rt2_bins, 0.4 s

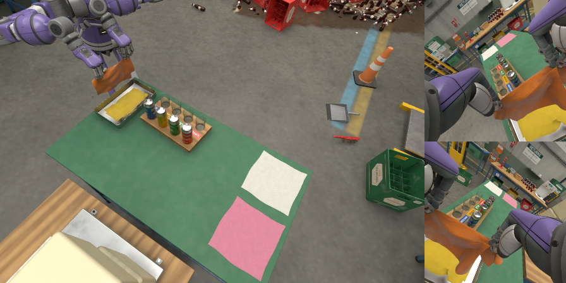R 551 -149 288, 0 0 -100, 92 40 0, 0, tips 12 36 123, 21 43 123, 4 46 125, -13 47 122. L 486 -7 289, 0 1 -100, -92 -39 0, 0, tips 18 -36 123, 17 -48 125, 5 -42 123, -13 -47 122. Base. Camera 1479 -205 1035, -41 34 -85, 55 83 6

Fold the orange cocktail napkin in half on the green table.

0 140 132 147 128 128 128 255 128 128 128 128 128 128 128 128 128 128 128 128 140 133 147 128 128 128 255 128 128 128 128 128 128 128 128 128 128 128 128 128 128 128
